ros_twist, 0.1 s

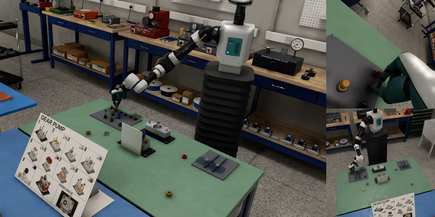R 301 -662 51, 0 0 -100, -38 -92 0, 0, tips 15 40 124, 16 55 125, 7 44 69, -10 40 61, -21 40 55. Base. Camera 2000 6 905, -89 -19 -43, -25 96 9

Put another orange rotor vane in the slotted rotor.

twist: {linear: {x: 0.000, y: 0.000, z: 0.000}, angular: {x: 0.00, y: 0.00, z: 0.00}}
gripper: {position: 0.000}
thumb: {thumb_x: 0.000, thumb_y: 0.000, thumb_z: 0.000}
index: {index_x: 0.001, index_y: -0.018, index_z: -0.001}
middle: {middle_x: 0.000, middle_y: 0.000, middle_z: -0.010}
ring: {ring_x: 0.000, ring_y: 0.000, ring_z: 0.000}
little: {little_x: -0.002, little_y: 0.011, little_z: -0.008}
cmd_vel: {linear: {x: 0.000, y: 0.000}, angular: {z: 0.00}}
